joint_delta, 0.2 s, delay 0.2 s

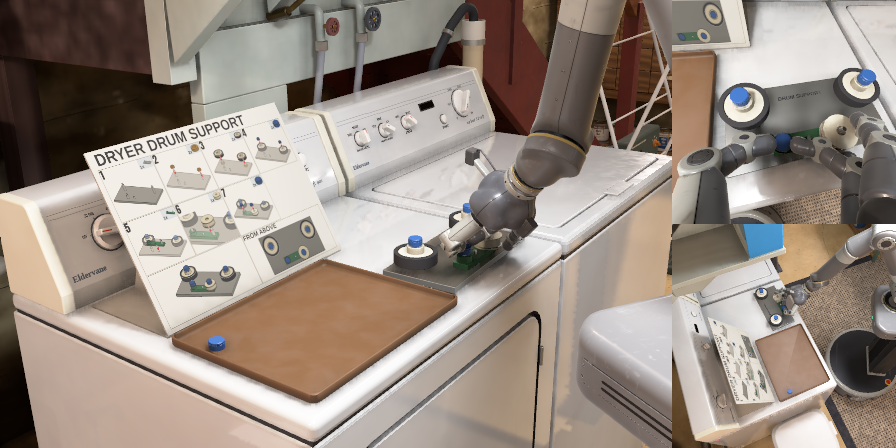R joints -10 27 -15 130 -41 -27 130, 636 22 54, 63 17 -76, 30 -95 3, 16, tips 0 -21 158, 30 94 176, 0 18 160, -30 95 176. Torso joints 797. Camera -501 694 579, 88 -34 -35, -37 -93 -3

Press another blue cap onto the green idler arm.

R496519496498527484485485t500508496m500489495r500500500
